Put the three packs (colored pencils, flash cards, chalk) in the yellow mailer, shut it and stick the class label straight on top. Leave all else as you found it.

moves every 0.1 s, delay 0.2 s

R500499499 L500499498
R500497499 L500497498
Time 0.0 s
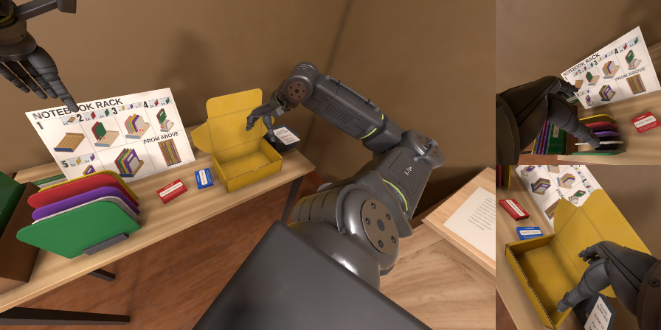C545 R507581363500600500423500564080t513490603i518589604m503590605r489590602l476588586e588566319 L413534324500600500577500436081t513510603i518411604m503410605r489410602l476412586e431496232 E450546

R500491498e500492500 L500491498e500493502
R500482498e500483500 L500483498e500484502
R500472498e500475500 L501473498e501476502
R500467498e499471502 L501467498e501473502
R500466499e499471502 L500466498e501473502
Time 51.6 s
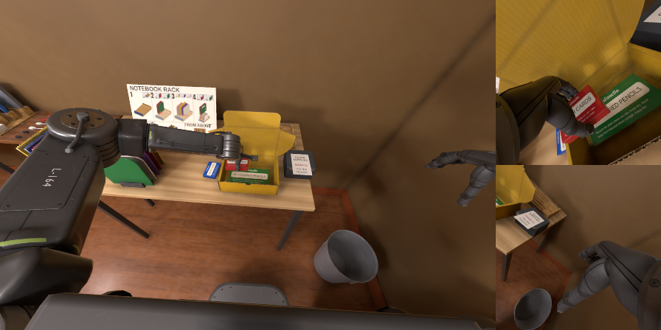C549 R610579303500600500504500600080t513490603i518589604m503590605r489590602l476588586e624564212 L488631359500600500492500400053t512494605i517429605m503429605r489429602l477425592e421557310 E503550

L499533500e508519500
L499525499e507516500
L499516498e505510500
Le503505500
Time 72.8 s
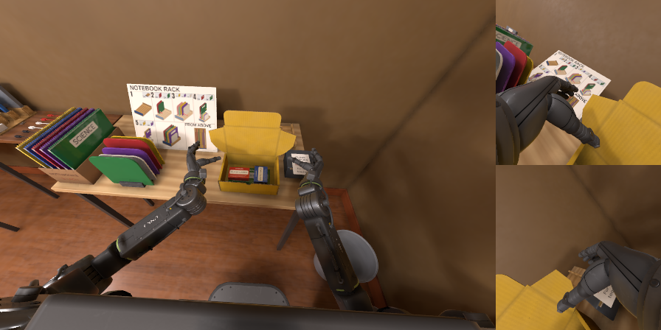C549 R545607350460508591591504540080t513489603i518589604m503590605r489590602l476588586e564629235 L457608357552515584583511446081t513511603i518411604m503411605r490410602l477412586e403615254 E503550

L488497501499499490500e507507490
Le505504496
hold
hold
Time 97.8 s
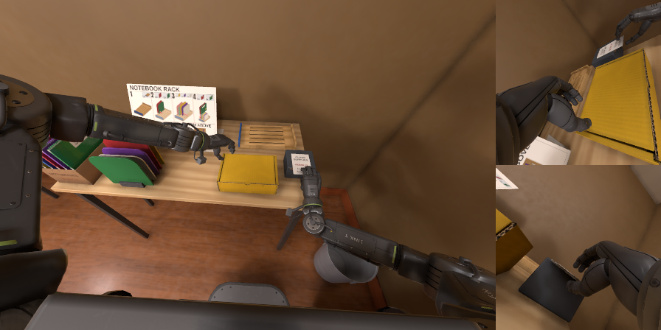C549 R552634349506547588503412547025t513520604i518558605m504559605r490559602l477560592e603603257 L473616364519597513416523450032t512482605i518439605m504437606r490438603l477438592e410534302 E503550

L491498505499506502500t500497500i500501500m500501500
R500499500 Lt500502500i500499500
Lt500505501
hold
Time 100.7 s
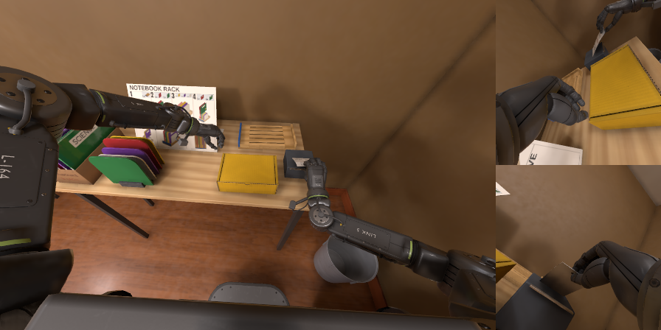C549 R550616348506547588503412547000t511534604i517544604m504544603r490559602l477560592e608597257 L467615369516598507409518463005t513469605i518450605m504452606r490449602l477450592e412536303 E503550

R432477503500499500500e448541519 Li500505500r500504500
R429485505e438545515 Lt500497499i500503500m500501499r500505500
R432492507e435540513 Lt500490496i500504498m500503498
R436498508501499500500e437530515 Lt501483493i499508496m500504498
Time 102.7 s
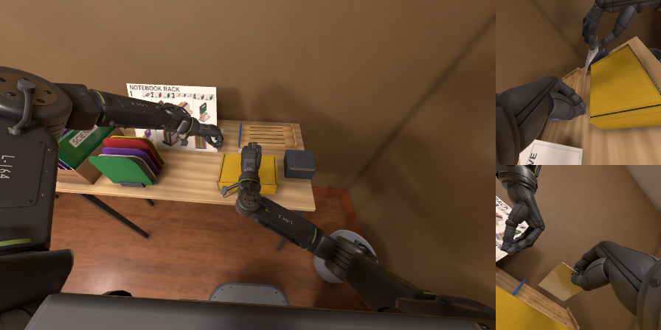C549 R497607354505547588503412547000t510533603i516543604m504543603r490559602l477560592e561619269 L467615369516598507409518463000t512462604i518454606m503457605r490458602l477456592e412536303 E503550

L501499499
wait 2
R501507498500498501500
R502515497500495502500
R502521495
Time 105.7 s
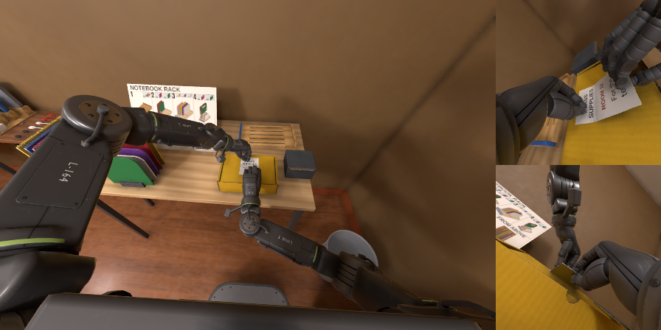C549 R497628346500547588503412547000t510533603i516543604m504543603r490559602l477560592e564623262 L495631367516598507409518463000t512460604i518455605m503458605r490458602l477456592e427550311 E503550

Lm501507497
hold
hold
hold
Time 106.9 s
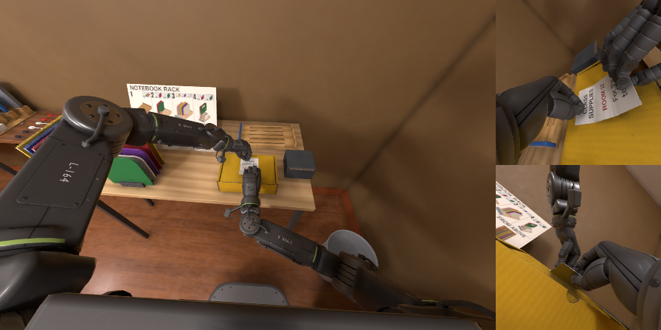C549 R497628346500547588503412547000t510533604i517543604m504543603r490559602l477560592e564623262 L495632367516598507409518463000t512458603i515453605m504459604r490458602l477456592e426550311 E503550

R500499500t500498500i500503500m500503500r500503500l500503500
Rt500497500i500503500m500503500r500503500l500503500
Rr500501500l500501500
Rr500498500l500498500
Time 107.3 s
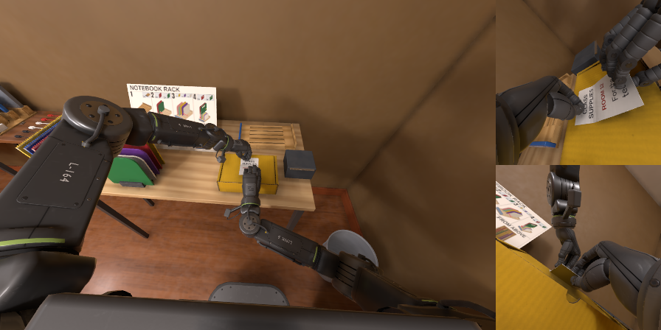C549 R497628346500547588503412547004t510529604i517546604m504547603r490562602l477564592e564623262 L495632367516598507409518463000t512458603i515453605m504459604r490458602l477456592e426550311 E503550

Rr500496500l500496500
R500499499r500496500l500496500
Rr500496500l500496500
R500498499r500496500l500496500
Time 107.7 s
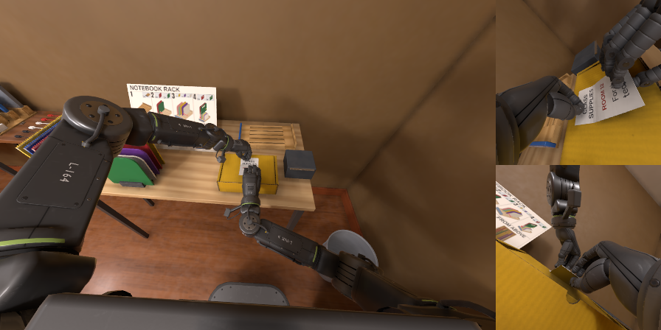C549 R497628346500547588503412547006t510529604i517547604m504547603r490559602l477560592e564623262 L495632367516598507409518463000t512458603i515453605m504459604r490458602l477456592e426550311 E503550

R500499495r500496500l500496500
R500500489t501500499l500497500
R499501481
R498500475
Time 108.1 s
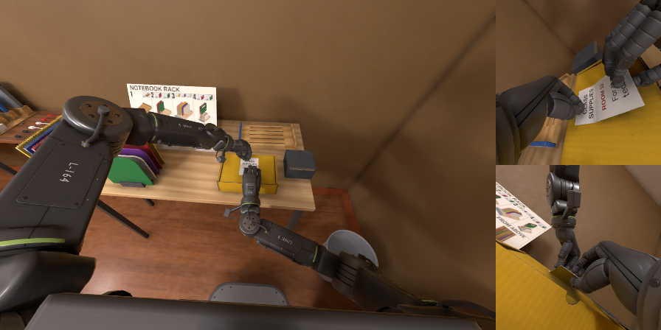C549 R497628345500547588503412547007t510527604i517547604m504547603r490554602l476556592e564623261 L495632367517598507409518463000t512458603i515453605m504459604r490458602l477456592e426550311 E503550

R498499472t499502499
R499499474t500501501i500502501m500502501e501507479
R500500482t501499501i500504501m500504501e499507480
Rt502498501i501504501m499504501e498505485
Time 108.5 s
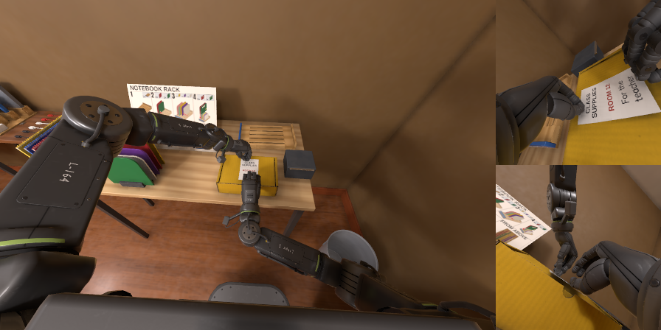C549 R496628337499547588503412547007t511529604i517548604m504548604r490553602l476555592e565625257 L495632367516598507409518463000t512458603i514453605m504459604r490458602l477456592e426550311 E503550

R500500495i501503501m499503501
hold
Ri500501500
hold
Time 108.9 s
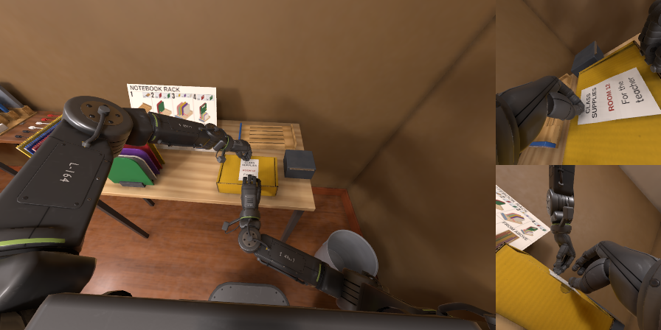C549 R496628335500547588503412547012t512527604i518552605m503552605r490553602l476555592e565626253 L495632367516598507409518463000t512458603i514453605m504459604r490458602l477456592e426550311 E503550

R501499500t500496500i500503500m500503500r500502500l500503500 L500502499
R508496501498499500500t500491500i500509500m500509500r500508500l500508500 L503495497499501500500
R518492501496498499500t500486500i500514500m500514500r500510500l500511500 L506488492499502500500
R534486502493496499500t500485500i500515500m500515500r500513500l500514500 L508485477
R547479502490495498500r500511500 L507487463
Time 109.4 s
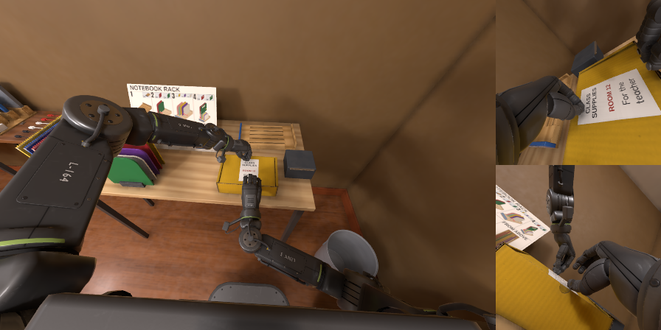C549 R499627335499549587502413549034t512516604i518563605m503563605r490562602l476565592e567626252 L496630365517598506408518464000t512458603i514453605m504459605r490458602l477456592e427549310 E503550

R558473502488494498500e562476499 L504496460500501500500
R564470503486493498500e569466501 L502505468
R567468504485493498500e573456503 L501513482
R569468504485493498500e573446501 L500517492
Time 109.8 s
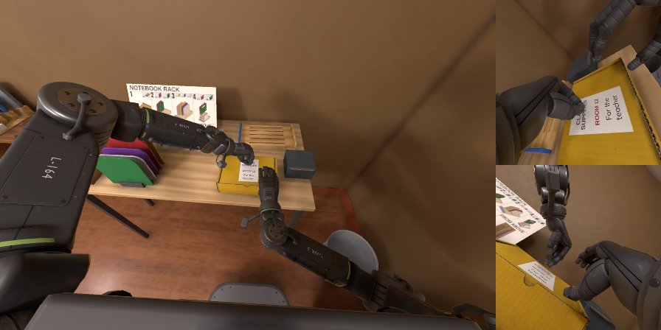C549 R517619336494561579496421561049t512508604i518570605m503570605r490571602l476572592e585619251 L497629355517598507408518465000t512458603i514453605m504459605r490458602l477456592e423544310 E503550

R569468504485493497500e571436499 L500513496t504480489i502516494m500506497
R568468503485493497500e567426495 L499505498t502488494i503510497m499503499
R564469503486493498500e558422491 L497495498t501498498i503505499m499500501
R558471503487494498500 L496488496t500502499i501502499m499499501
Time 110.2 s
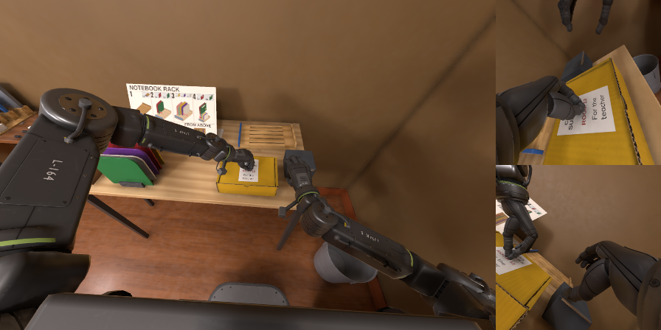C549 R537611337490572568489431571050t512508604i518570605m503571605r490571602l476572592e608600251 L497632353517598506408518465000t512458603i517453606m504459604r490458602l477456592e422546309 E503550

R546477502489496499500 L496484485
R534483501492497499500 L497486472
R520489500 L498497469
L499507476t500499500i500502500
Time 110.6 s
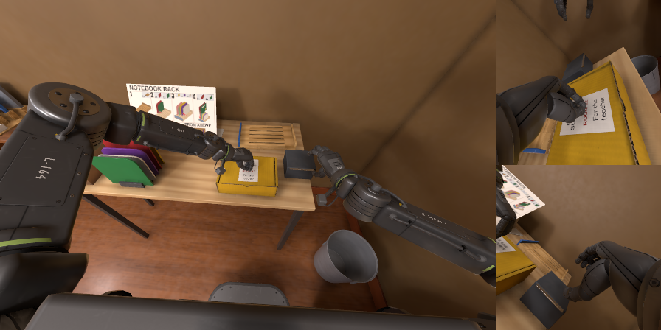C549 R554603338488581557483442579050t512508604i518570605m503571605r490571602l476572592e621578246 L496628348517598506408518465000t512461602i518454605m503459605r490458602l477456592e420542308 E503550

L500515487
L500517495m501500500
L500513497
L499505499
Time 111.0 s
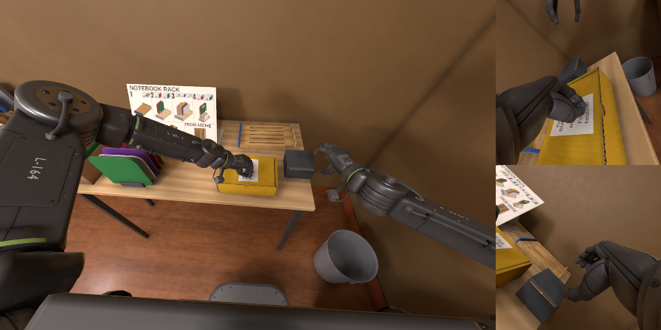C549 R556602338488582556483442580050t512508604i518570605m503571605r490571602l476572592e623575246 L497632344517598506408518465000t513461603i518454606m503459604r490458602l477456592e418544308 E503550

L496497498t501494498i499505498m500501500
R499500499 L493489499t502484493i499511496m500504499
L489476500t503475486i498516492m501507496
L487465500
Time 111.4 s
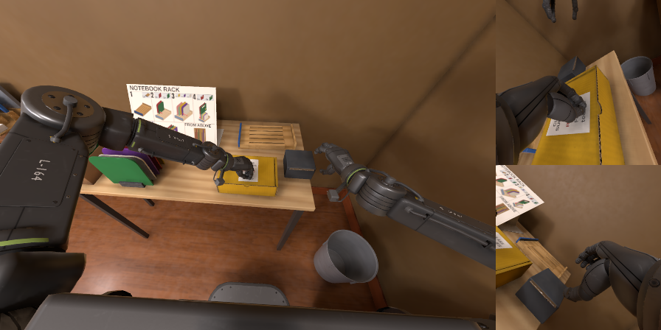C549 R556602338488582556483442580050t512508604i518570605m503571605r490571602l476572592e622575246 L496632344517598506408518465000t513459602i519454606m503459605r490458602l477456592e417544308 E503550

L488464499t503478488
L490471499t503479488
L494482500
L496491500t503479488
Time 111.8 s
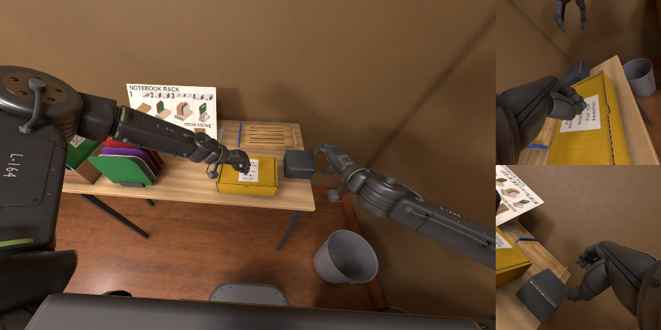C549 R556602338488582557483442580050t512508604i518570605m503571605r490571602l476572592e623575246 L492621344517598506408518465000t513456602i519455605m505459605r490458602l477456592e415535305 E503550

Lt501487493i498511496m499505498
Lt500495497i498506498m498502499
Lt499504500i499502500m498500500
Lt499504500i499502500
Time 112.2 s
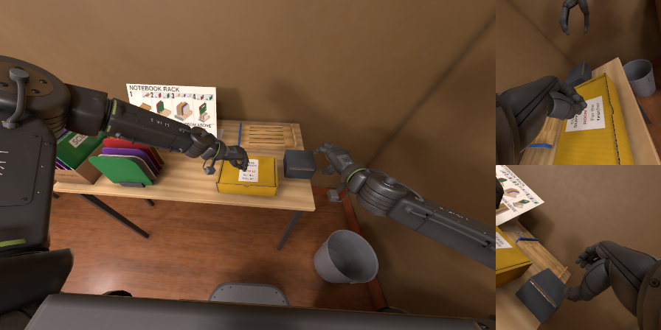C549 R556602338488582556483442580050t512508604i518570605m503571605r490571602l476572592e623575246 L491619344517598506408518465000t513456602i520454606m504458605r490458602l477456592e414533304 E503550

hold
Li499502499
R499500499 L499500499
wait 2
L490496499500499500500t499504501i500499500m500497501r499498501l499498500
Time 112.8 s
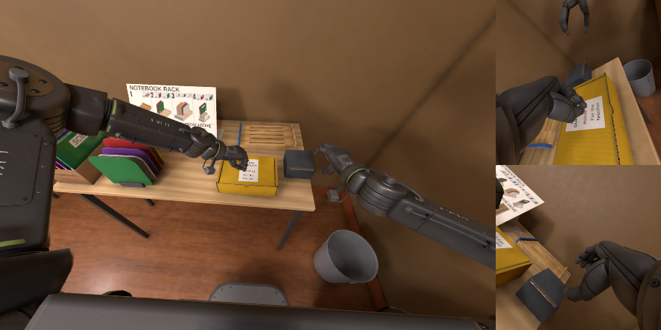C549 R556602338488582556483442580050t512508604i518570605m503571605r490571602l476572592e623575246 L491619344517598506408518465000t512460602i519454606m503459605r490458602l477456592e414533304 E503550

L480492499t499516503i501489502m500490502r499491501l498490502
R499499498 L463485500500497500500t499529503i501482502m498476502r500476501l499479501
L449479499500496500500t500530501i500478500m500477501r500475500l500478500
L437474499500495500500t500519499i499484498m501486499r501482499l501484499e454488465
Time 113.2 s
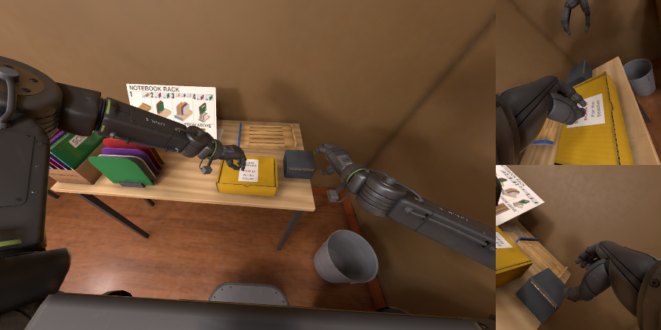C549 R556602338488582556483442580050t512508604i518570605m503571605r490571602l476572592e622576245 L486617344517598506408518464016t512474604i520444608m502448606r489447603l475445594e410531301 E503550

L432471499500495500500t500509499i499492498m501491499l501490498e448495458
L431472499500495500500t500503500m501495499l501495499e447503455
L435474499500495501500e453508456
L447479499500496501500t501499501i499501500e464508463
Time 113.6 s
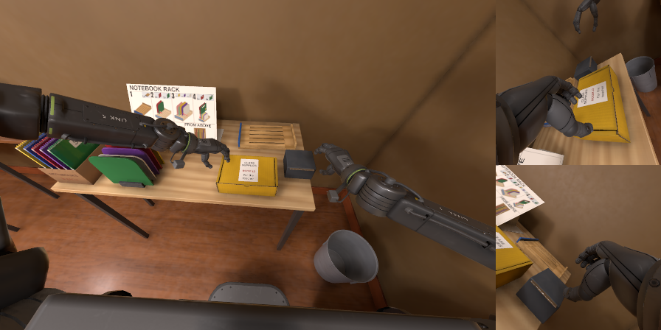C549 R556602338488582556483442580050t512508604i518570605m503571605r490571602l476572592e623575246 L466608344517598508411519459051t512493604i519429606m503431606r490429602l476428592e395528289 E503550

L461484500499497501500e476506473
L477491500499498501500i499501499e487505485
hold
L497498499
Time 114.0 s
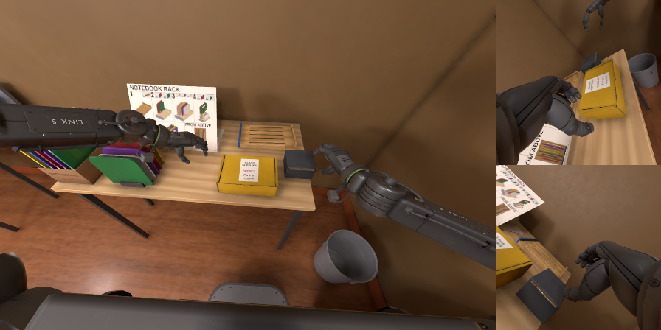C549 R556602338488582556483442580050t512508604i518570605m503571605r490571602l476572592e623576246 L452603344516598508412518456050t513492605i518430606m504430605r490429602l477427592e385531279 E503550

hold
hold
L500499499
hold
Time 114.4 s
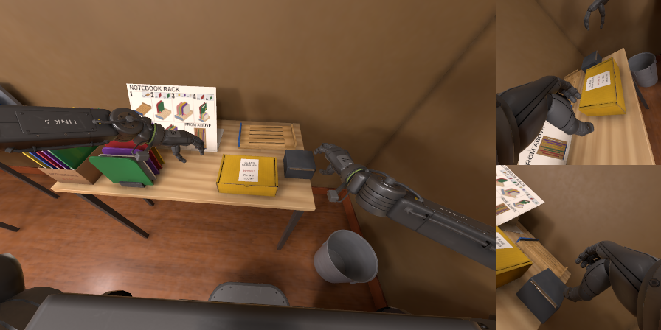C549 R556602338488582556483442580050t512508604i518570605m503571605r490571602l476572592e623576246 L451603344516598508412517455050t513492605i517430605m504430605r490429602l477427592e384531278 E503550

hold
hold
hold
hold
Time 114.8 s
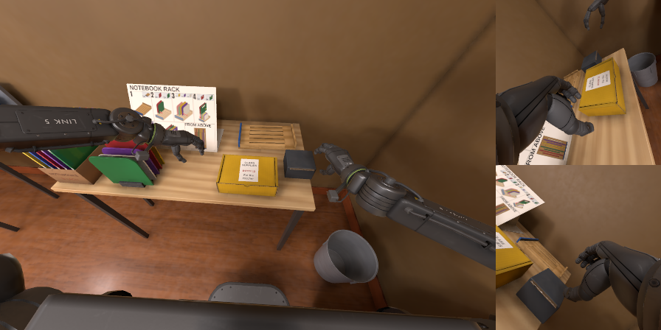C549 R556602338488582556483442580050t512508604i518570605m503571605r490571602l476572592e623575246 L451602344516598508412517455050t513492605i517430605m504430605r490429602l477427592e384531278 E503550

hold
hold
hold
hold
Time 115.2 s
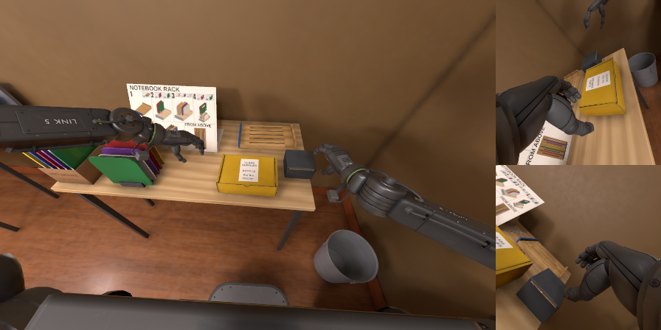C549 R556602338488582556483442580050t512508604i518570605m503571605r490571602l476572592e623575246 L451602344516598508412517455050t513492605i517430605m504430605r490429602l477427592e384531278 E503550

done
